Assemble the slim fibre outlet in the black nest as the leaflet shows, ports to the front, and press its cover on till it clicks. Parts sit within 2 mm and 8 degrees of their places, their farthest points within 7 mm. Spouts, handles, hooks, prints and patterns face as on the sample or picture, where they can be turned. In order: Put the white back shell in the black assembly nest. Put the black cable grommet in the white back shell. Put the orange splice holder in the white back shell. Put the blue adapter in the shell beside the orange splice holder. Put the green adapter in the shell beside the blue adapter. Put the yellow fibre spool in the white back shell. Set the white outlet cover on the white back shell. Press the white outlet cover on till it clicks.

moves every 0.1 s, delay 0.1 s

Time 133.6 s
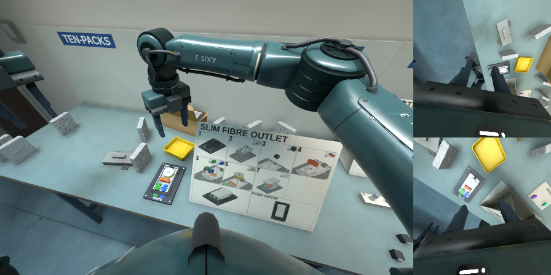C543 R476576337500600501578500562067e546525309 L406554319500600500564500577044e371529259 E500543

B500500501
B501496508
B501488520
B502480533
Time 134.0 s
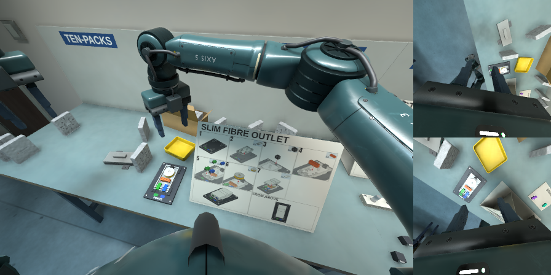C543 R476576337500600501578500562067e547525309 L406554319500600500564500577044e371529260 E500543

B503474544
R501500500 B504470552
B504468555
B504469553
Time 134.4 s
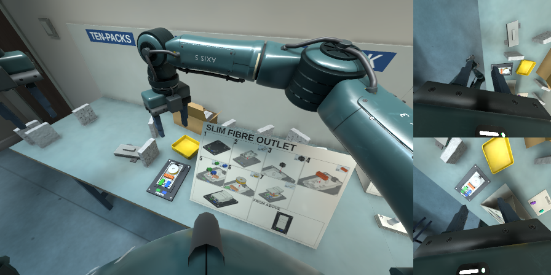C543 R476577337500600501578500562067e546525308 L406554319500600500564500577044e371529261 E500543

B503472547
B502479536
B501487523
B501495510
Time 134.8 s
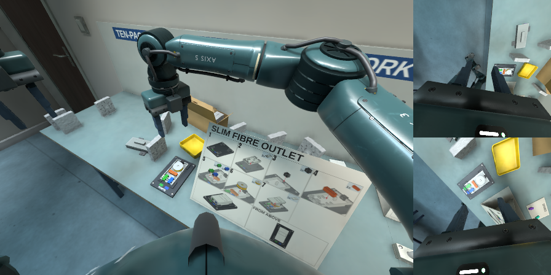C543 R476576337500600501578500562067e546525309 L406554319500600500564500577044e371529260 E500543

hold
hold
hold
hold
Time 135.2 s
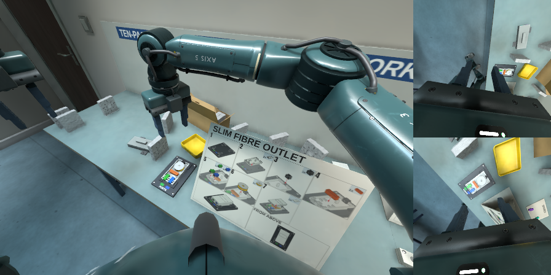C543 R476577337500600501578500562067e546525309 L406554319500600500564500577044e372529259 E500543

R506498501500498500500
R513496502500495500500
R524492504500491500500
R535488506500487500500
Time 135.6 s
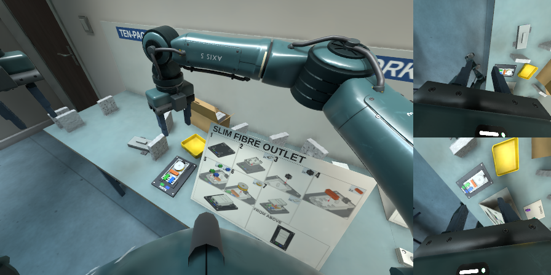C543 R480575338500600501575500566067e549525310 L406554319500600500564500577044e371529259 E500543

R545485508500484500500
R550483508500481500500
R552482509500480500500
R553482509500480499500
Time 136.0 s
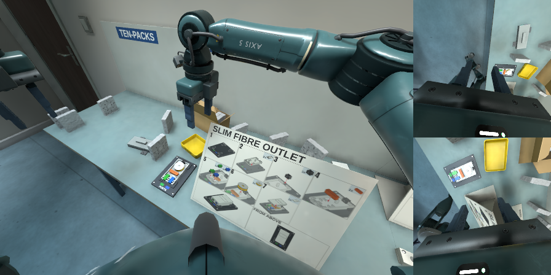C543 R498569341499600501556500583067e565523309 L406554319500600500564500577044e371529259 E500543

R553483508499481499500
R553485507499480499500
R552490504500480499500
R552496500500480500500
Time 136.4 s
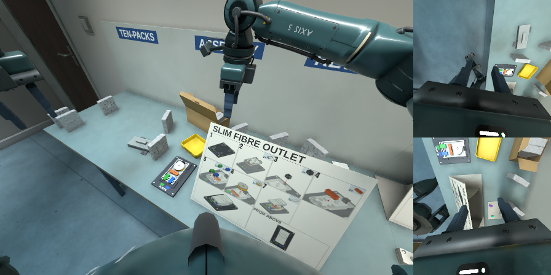C543 R521562345500600500531500595067e582522306 L406554319500600500564500577044e371529259 E500543

R552505495500480500500
R552512491500480499500
R552516488500480499500
R552517486500480500500
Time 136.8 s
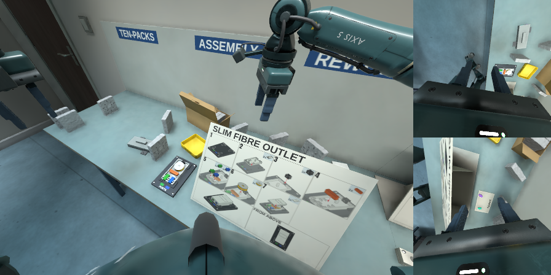C543 R543565342500600501502499600067e599525298 L406554319500600500564500577044e371529259 E500543

R552518486499480500500e539513469
R552518487499480499500e534510468
R551519487500481499500
R551519486500480499500
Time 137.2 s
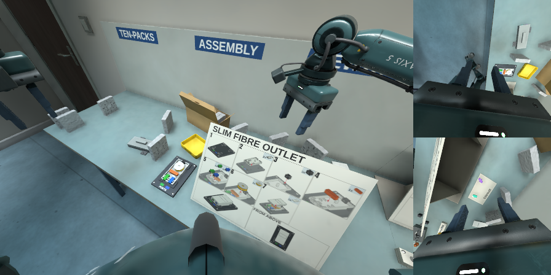C543 R565572336500600500473500596067e616531286 L406554319500600500564500577044e371528259 E500543

R551518486500480500500
R551518487500480500500
R550520491500480499500
R549523494499480499500
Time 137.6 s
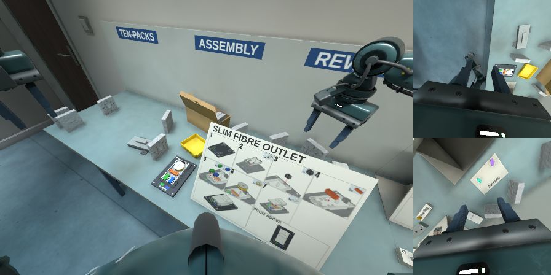C543 R586580331500600501447499585067e627536270 L406554319500600500564500577044e371529259 E500543

R548527498499480500500
R547530502500480500500
R547532504500480499500
R546532505500480499500
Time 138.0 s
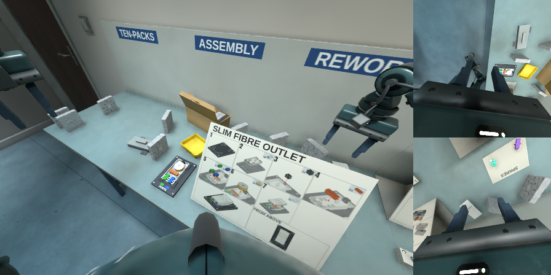C543 R606592331499600500425500566067e632540260 L406554319500600500564500577044e371529259 E500543

R546532506501480500500
R544532506501480500500e501504498
R540533505500482499500e499503502
R534532504500485499500e498505507
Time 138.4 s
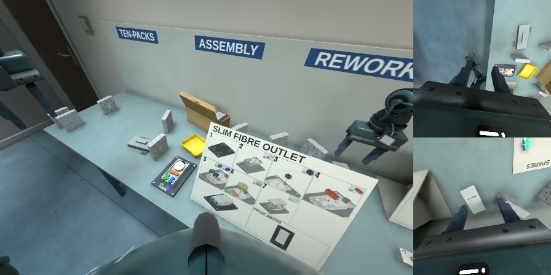C543 R626606333500600500409500542067e632543258 L406554319500600500564500577044e371529259 E500543

R524530503500489500500e498505505
R515526502501493500500
R507518502
R501511501
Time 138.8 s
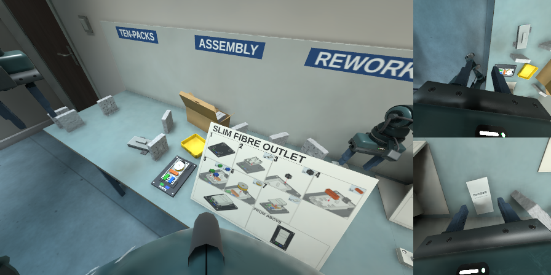C543 R635617334500600500404500529067e632545260 L406554319500600500564500577044e371529259 E500543

R499505500
hold
R500500500
hold
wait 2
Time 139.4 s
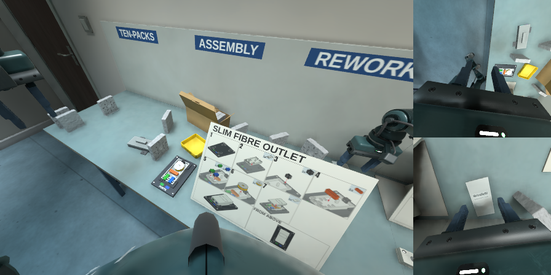C543 R635619334500600500404500529067e631546260 L406554319500600500564500577044e371528259 E500543

R501504501500499500500
R501508501
R502515501
R502519502
R502520502
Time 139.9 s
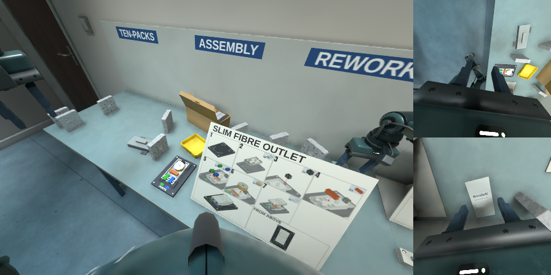C543 R635623334500600500404500528067e631547262 L406554319500600500564500577044e371528259 E500543

R501517501
R501512500
R500508500
R500504500
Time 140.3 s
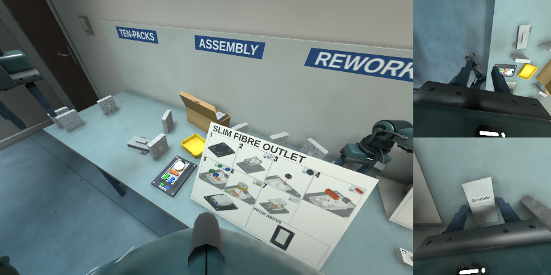C543 R636630334500600500404500528067e630549264 L406554319500600500564500577044e371528259 E500543

hold
hold
hold
R500500500500500500496
hold
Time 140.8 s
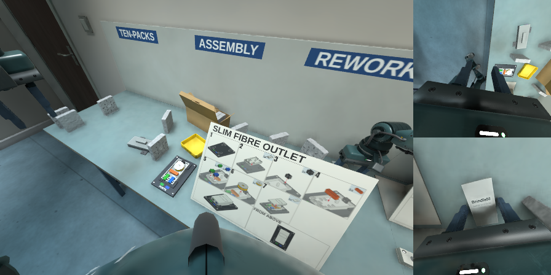C543 R636631334500600500404500528067e630549264 L406554319500600500564500577044e371528259 E500543

R500500500500500500496
hold
R500500500500500500496
hold
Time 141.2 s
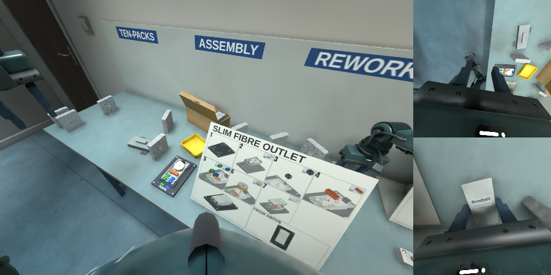C543 R636631334500600500404500528059e630549264 L406554319500600500564500577044e371528259 E500543

R500500500500500500496
hold
hold
R500500500500500500506
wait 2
R500495500
R499488500
R497478500500503500500
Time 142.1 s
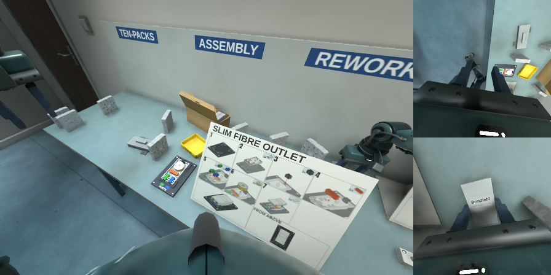C543 R636630334500600500404500528055e630549264 L406554319500600500564500577044e371528259 E500543

R494469500500506500500
R489460500499510500500
R483453500499514500500
R478450501500519500500
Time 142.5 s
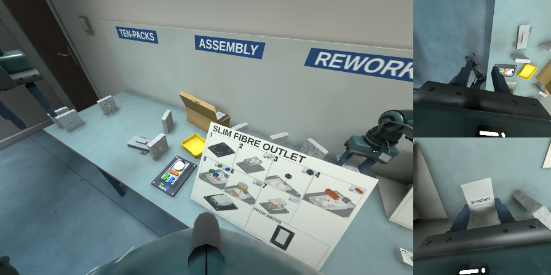C543 R633618335500600500407500536055e631546261 L406554319500600500564500577044e371528259 E500543

R474451501500522500500
R473451501499523501500
R473451501499523501500
R471454501500523500500
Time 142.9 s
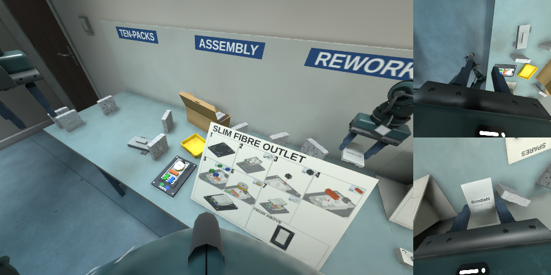C543 R623597335500600500422500562055e632541260 L406554319500600500564500577044e371528259 E500543

R467459501500523500500e496488509
R461466501499523501500e494486513
R455474502499523501500e492488517
R450482502500523500500e490493521
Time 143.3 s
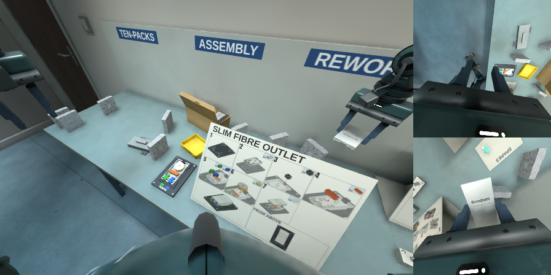C543 R609580336500600500446500584055e630537264 L406554319500600500564500577044e371529259 E500543

R447486502500524500500
R445488502500524500500
R445488501500523501500
R445488501500523501500
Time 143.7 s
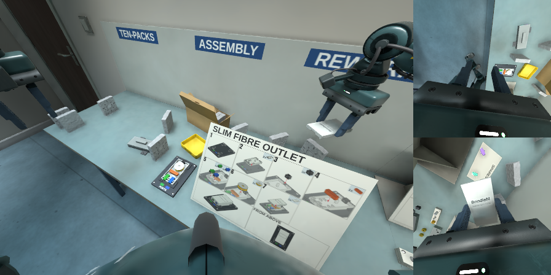C543 R587573336501600500478500597055e625534273 L406554319500600500564500577044e371529259 E500543

R445488502500524500500
R444488502500524500500e474486529
R444488502500523501500
R445488502500523501500
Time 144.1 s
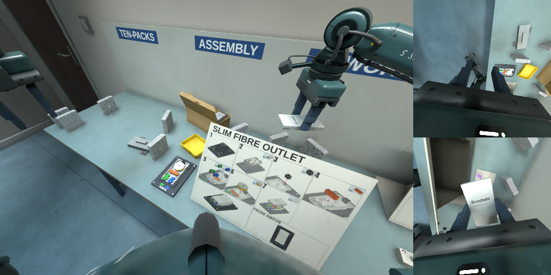C543 R564568337501600500511500599055e616530285 L406554319500600500564500577044e371529259 E500543

R445488502500524500500
R445487502500524500500
R445488501500523500500
R445488501500523501500
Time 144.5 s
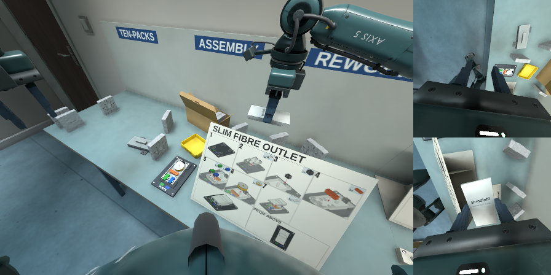C543 R541562338501600499544500590055e601524297 L406554319500600500564500577044e371528259 E500543

R445488501500523501500
R445488502500524500500e454483514
R445488502501524500500
R446490502501523500500
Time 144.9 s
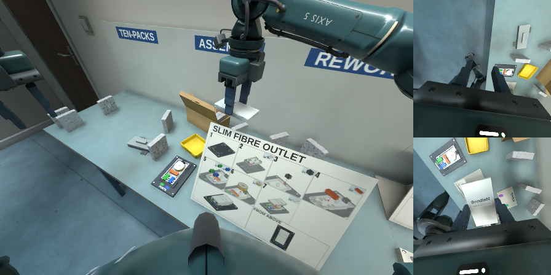C543 R518558338500600499571501570055e583518304 L406554319500600500564500577044e371529259 E500543

R449495501500523500500
R455505501500523501500
R462518500500523501500
R471533500500523500500
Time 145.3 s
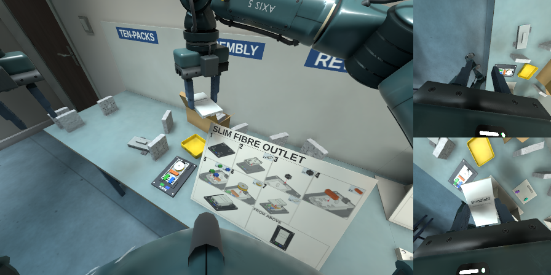C543 R496556338500600499590500543055e563515307 L406554319500600500564500577044e372529259 E500543

R477545499500523500500
R480551499501523500500
R482553499500523500500
R482553499500523500500
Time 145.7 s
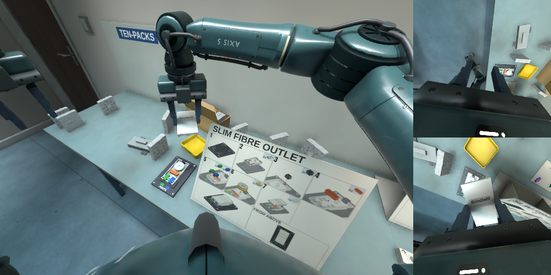C543 R485573338500600499599500511055e555521309 L406554319500600500564500577044e371529259 E500543

R482554499500523500500
R482553499501523500500
R482553498501523500500
R484551499500521501500
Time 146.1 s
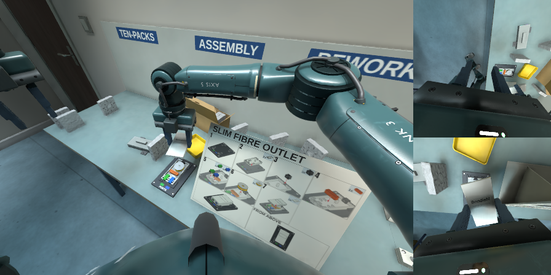C543 R478596337501600499597499477055e547532311 L406554319500600500564500577044e371529259 E500543

R487548499500518501500
R491540499500512500500
R494532500500507500500
R497521500500504500500
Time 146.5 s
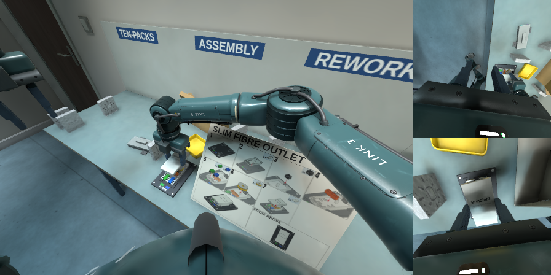C543 R472616337500600499588500453055e540543310 L406554319500600500564500577044e371529259 E500543

R499513500
R500505500
hold
hold
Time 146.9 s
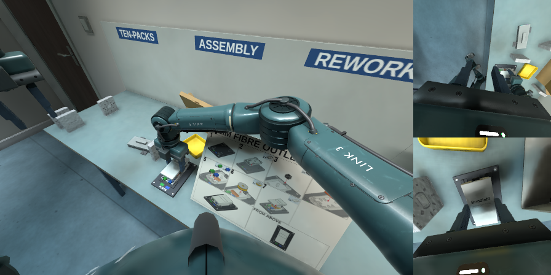C543 R471622337500600499587500450055e538547309 L406554319500600500564500577044e371529259 E500543

R499505499501499500500
R498511498
R498511498
R499507500
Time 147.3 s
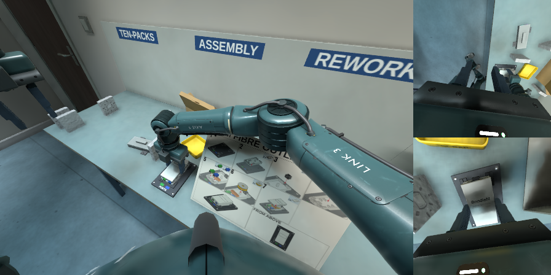C543 R471625336500600500587500451055e538548309 L406554319500600500564500577044e371529259 E500543

R500505500
R500505500
R500505500
R500505500
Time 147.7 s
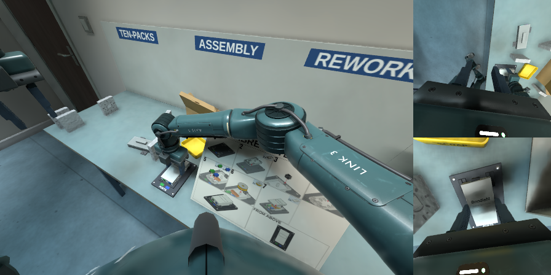C543 R470627336500600500587500451055e537550309 L406554319500600500564500577044e371529259 E500543

hold
R500505500500500499500
hold
hold
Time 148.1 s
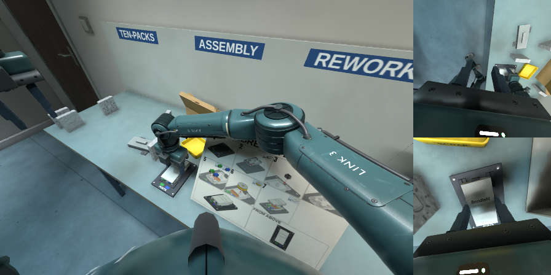C543 R470627336500600500587500451055e537550309 L406554319500600500564500577044e371529259 E500543

R500503500
R500501500
R500500500
R500500500500500500510
R500501500500500500509
hold
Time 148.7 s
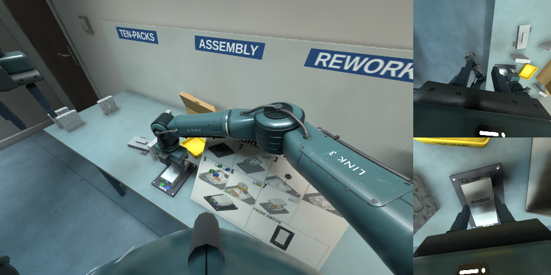C543 R470627336501600500587499451059e537550308 L406554319500600500564500577044e371529259 E500543

R500500500
R500499500
R500497500
R500494500
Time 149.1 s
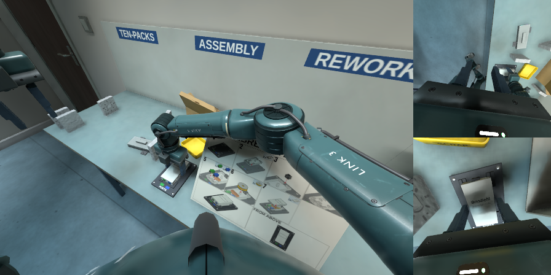C543 R470627336501600500587499451064e537550308 L406554319500600500564500577044e371529259 E500543

R500491500
R500490500
R500491500
R500493500500500500496
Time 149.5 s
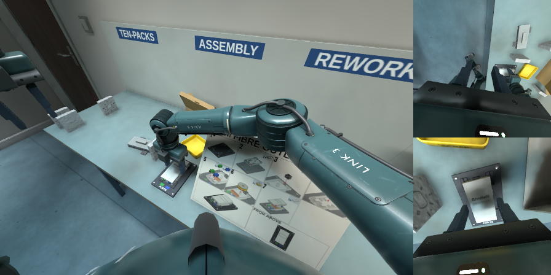C543 R470623336501600500587499451064e537548309 L406554319500600500564500577044e371529259 E500543

R500498500
R500502499500500500496
R501503499
R501503499500500501496
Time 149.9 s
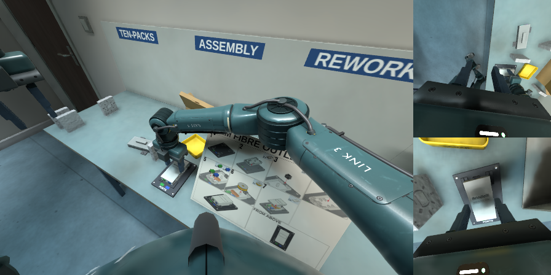C543 R470623336501600500587499451056e538547309 L406554319500600500564500577044e371529259 E500543

R500504500
R500506500500500500496
R500508500
R500510500500500500496
